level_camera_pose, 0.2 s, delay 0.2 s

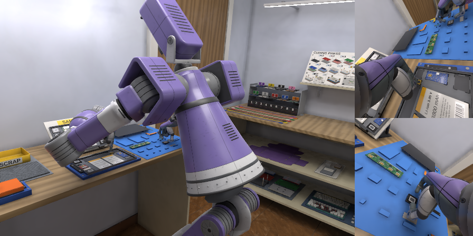R -39 496 1367, 0 100 0, -74 0 68, 19, tips 17 23 107, 17 71 107, 6 43 74, -10 40 66. L -296 475 1168, 0 100 0, 5 0 -100, 0, tips 21 -44 80, 17 -47 124, 7 -43 74, -10 -40 66. Base. Camera 1316, 1 25 97, 100 -5 0
R490624592500600500426500568019t500500500i500500500m500500500r500500500 L426619542500600500505500400000t500500500i500500500m500500500r500500500 B500500500

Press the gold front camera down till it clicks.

R490627592500600500426500568019t500499500 L426621542t501500500i500499501r500499500
